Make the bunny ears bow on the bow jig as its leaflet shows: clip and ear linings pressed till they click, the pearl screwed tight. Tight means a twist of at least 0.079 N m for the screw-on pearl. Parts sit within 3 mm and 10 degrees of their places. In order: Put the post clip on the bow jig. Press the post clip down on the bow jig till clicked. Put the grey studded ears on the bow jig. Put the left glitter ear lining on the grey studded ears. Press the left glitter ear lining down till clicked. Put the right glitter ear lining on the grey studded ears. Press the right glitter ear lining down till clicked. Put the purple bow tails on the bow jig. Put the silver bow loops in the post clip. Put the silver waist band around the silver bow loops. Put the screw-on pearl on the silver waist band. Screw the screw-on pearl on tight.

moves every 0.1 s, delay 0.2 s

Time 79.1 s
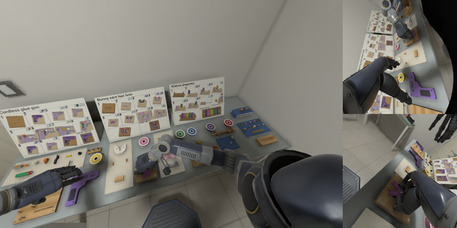C547 R464666300495600502407496464016t517525606i517568608m506544567r490541559l478540553e565621294 L395627275477595522424496435096t515512623i521394624m504394625r487393622l472396602e422630213

R514481501504516506500t500503499i500496498m500500506r500499506l501499505
R520482503504524509500t500502501i500499500m500500506r500499506l500499505e533508459
R523486504503527511500t500502500i500498500m500500501r500500501l500500501e540499464
R524491504503528511500t500502501i500499501m500500501r500500501l500500501e541491469
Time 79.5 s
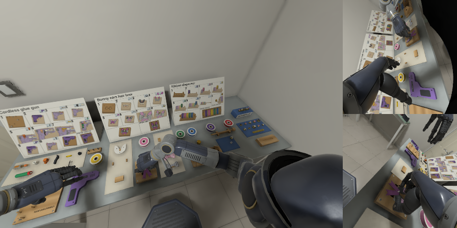C547 R469658302487599508402489484013t517527606i517566607m506543573r490540565l479539559e574623283 L395627274477595522424496435096t515512623i521394624m504394625r487393622l472396602e422630213

R526494505501531510500t500501500i500498500e539489466
R530495505497537511500t500503499i500496499m500500499r500500499l500500499e533490455
R533496506492541509500t500500499i500499500m500500501r500500501l501500500e522494451
R532497506488541504500t500501500i500501500e510497466
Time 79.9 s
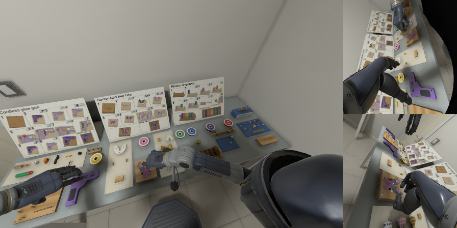C547 R480655304477596518409473531010t517528606i518564607m506543573r490540566l478539559e590619267 L395627275477595522424496435096t515512623i521394624m504394625r487393622l472396602e422630213

R530500508485540498500t500500501r500500501l500500501e499501493
R529503510482540492500t500500501e486510512
R527507510481537488500e473517519
R523511508482531485500e463522513
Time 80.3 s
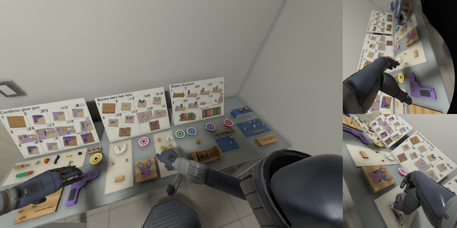C547 R492654307483598511439481577010t517529606i518565608m506543574r490540566l479539560e591620261 L395627275477595522424496435096t515512623i521394624m504394625r487393622l472396602e422630214

R516514503485521486500e464521502
R509515498492510491500
R504512497497503496500
R502506498499501499500
